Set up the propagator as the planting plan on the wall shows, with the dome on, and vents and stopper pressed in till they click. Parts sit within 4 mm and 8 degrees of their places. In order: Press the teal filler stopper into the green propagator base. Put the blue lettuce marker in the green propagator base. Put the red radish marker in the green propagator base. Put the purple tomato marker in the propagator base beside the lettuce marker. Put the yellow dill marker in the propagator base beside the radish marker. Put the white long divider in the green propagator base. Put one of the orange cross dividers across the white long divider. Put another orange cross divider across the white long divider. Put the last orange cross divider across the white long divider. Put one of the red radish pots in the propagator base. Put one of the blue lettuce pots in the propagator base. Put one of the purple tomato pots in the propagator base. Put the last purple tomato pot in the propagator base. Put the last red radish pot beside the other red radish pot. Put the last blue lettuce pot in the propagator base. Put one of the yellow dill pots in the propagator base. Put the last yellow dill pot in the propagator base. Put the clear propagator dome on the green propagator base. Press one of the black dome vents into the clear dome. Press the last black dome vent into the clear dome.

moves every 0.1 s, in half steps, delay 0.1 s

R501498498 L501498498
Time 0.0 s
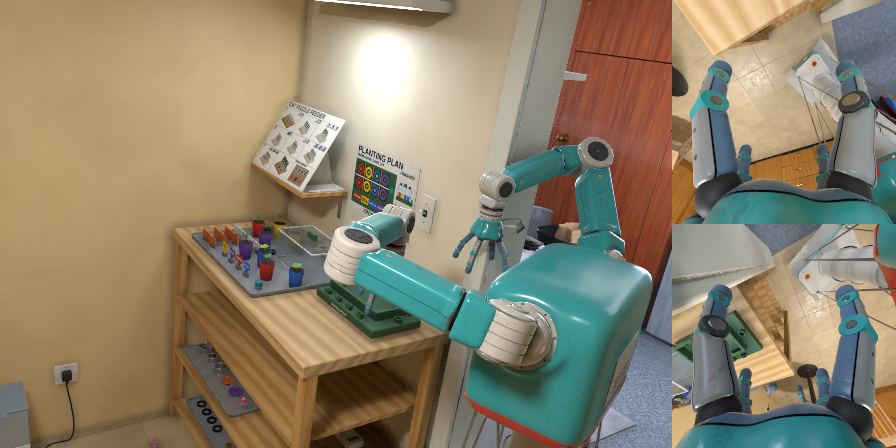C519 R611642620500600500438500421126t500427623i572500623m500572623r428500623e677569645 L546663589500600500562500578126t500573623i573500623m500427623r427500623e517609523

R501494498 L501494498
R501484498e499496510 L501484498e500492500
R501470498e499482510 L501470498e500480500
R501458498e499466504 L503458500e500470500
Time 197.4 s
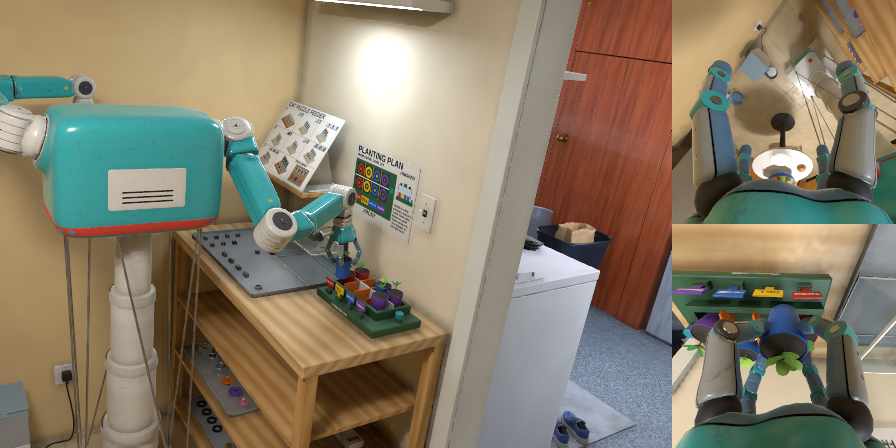C519 R528678689515598510518487597046t500471623i529500623m500530623r469500623e473638627 L311627721500600500585500552126t500573623i573500623m500427623r427500623e261577670

R590496456500502500500e528498522
R570510467e521500520
R548520478500502498500
R524514488
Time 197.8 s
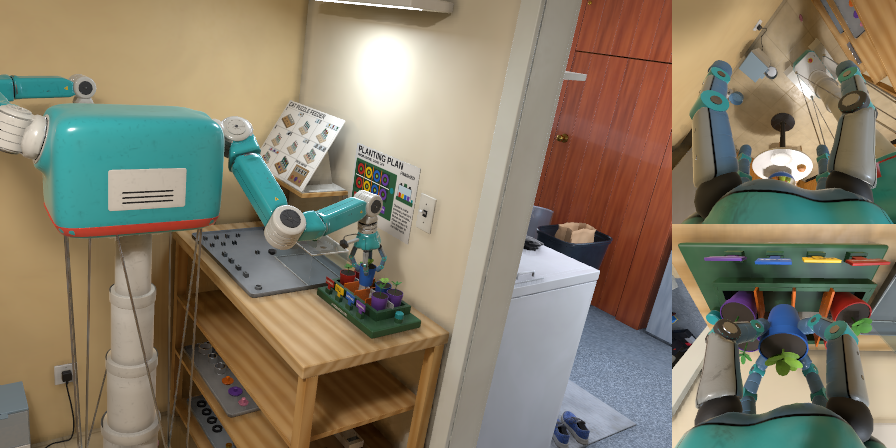C519 R546680681515598511519487597046t500471623i529500623m500530623r469500623e479636631 L312627721500600500585500552126t500573623i573500623m500427623r427500623e261577670

hold
hold
hold
R500518498
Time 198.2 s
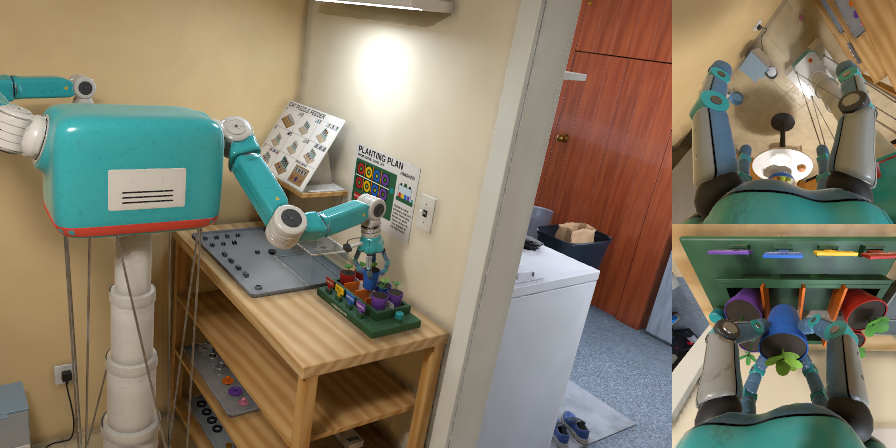C519 R548681680515598510520487597046t500471623i529500623m500530623r469500623e480636632 L311627721500600499585500552126t500573623i573500623m500427623r427500623e261577670

R499538496
R500550498
R500552500
R498548500
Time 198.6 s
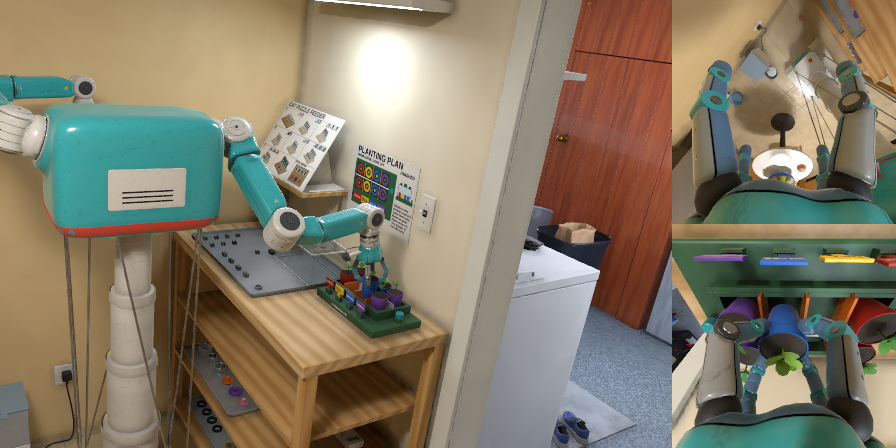C519 R548690680516598510520487597046t500471623i529500623m500530623r469500623e479638633 L311627721500600499585500552126t500573623i573500623m500427623r427500623e261577670

R498536500
R500518500
hold
R500500500
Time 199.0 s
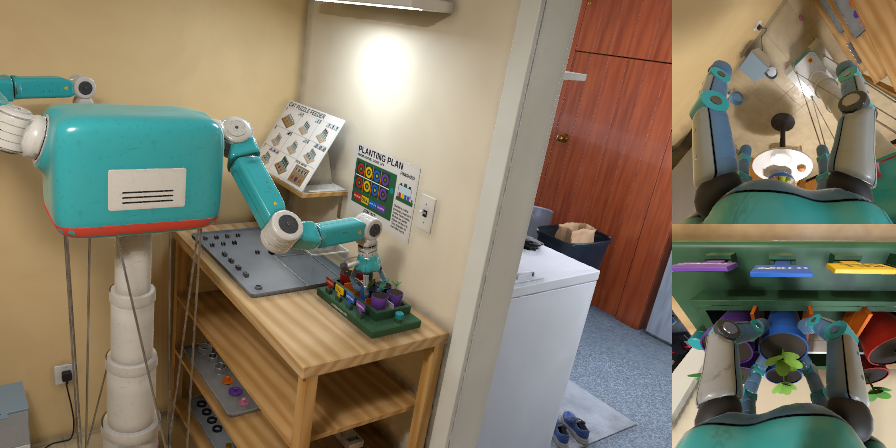C519 R547696680516598510520487597046t500471623i529500623m500530623r470500623e477641635 L311627721500600499585500552126t500573623i573500623m500427623r427500623e261577670

hold
Rt500506498i490500497m499490497r510500497
R500502500t500502499i497500499m500497499r504500499
Rt500499500i501500500m500501500r499500500
Rt500498500i502500500m500502500r498500500
Rt500497500i503500500m500503500r497500500
R502500500t500496500i505500500m500504500r496500500
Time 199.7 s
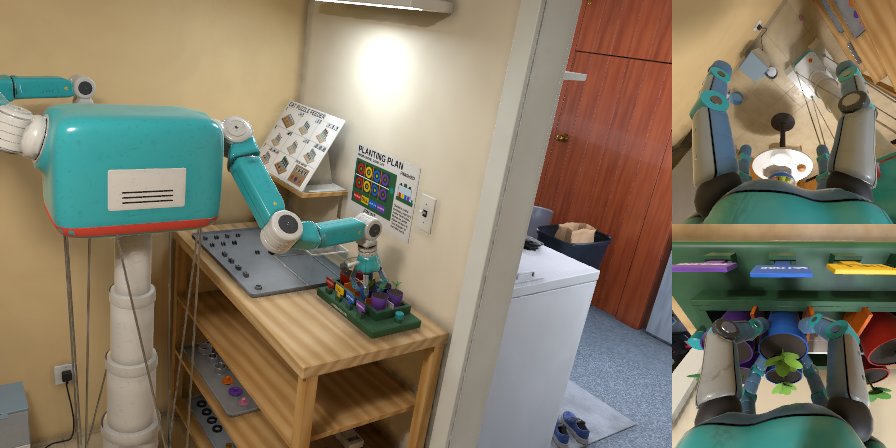C519 R547696680516598510520487597049t500469623i530500623m500531623r468500623e477641635 L311627721500600499585500552126t500573623i573500623m500427623r427500623e261577670

R500494500t500490500i514500500m500510500r490500500
R500470500i516500500r492500500
R498446500502500500500t500491500i517500500
R486426510503500497500t500496500i506500500e498488484
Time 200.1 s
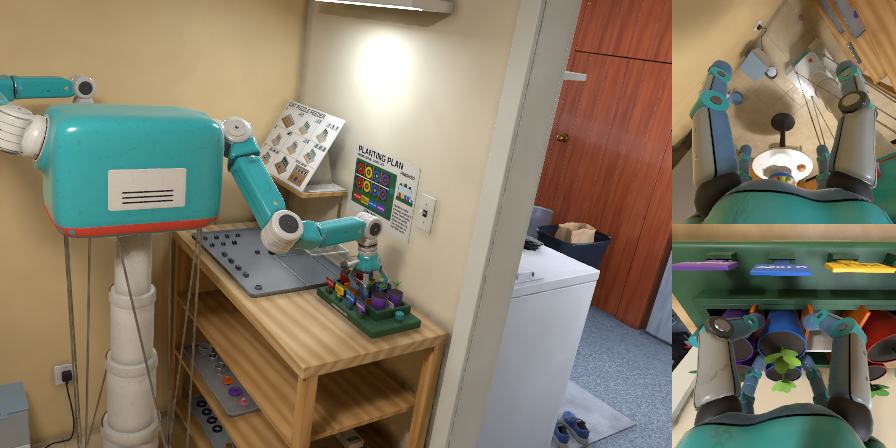C519 R547695680515598510520487597061t500463623i535500622m500537623r462500623e478640634 L311627721500600499585500552126t500573623i573500623m500427623r427500623e261577670

R469418524505500495500t500499500i499500500
R450438549504498491500
R438466570506498490500
R435486583508498490500
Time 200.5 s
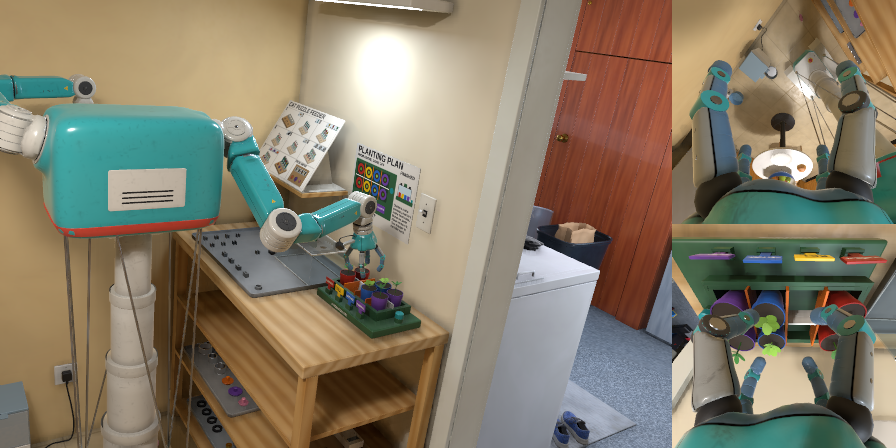C519 R541679685520597513518483597071t500457623i544500622m500541623r458500623e476639631 L311627721500600500585500552126t500573623i573500623m500427623r427500623e261577670

R441492588508498490500e485536530
R443494588506500490500e489538540
R443494588506500490500e492536543
R441494590508498490500e493536547
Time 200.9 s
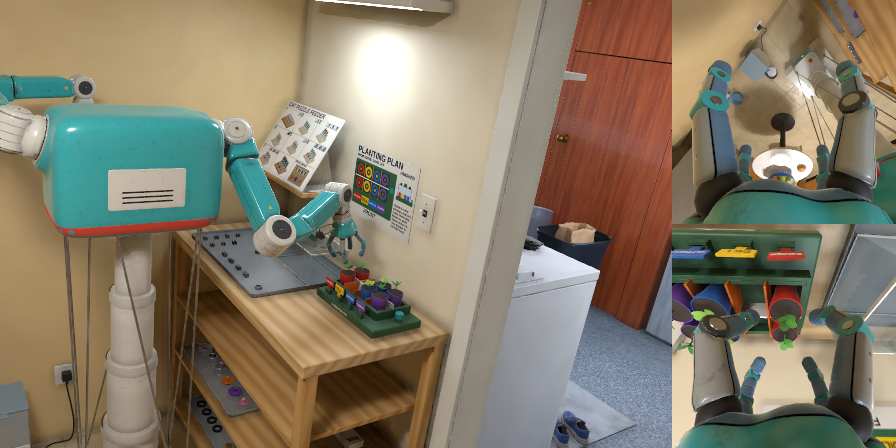C519 R528677704527595518516477596071t500457623i543500623m500542623r458500623e473646637 L311627721500600500585500552126t500573623i573500623m500427623r427500623e261577670

R443496590508498490500e492536551
R441496588508498490500
R440496586508498490500
R438498585508498490500
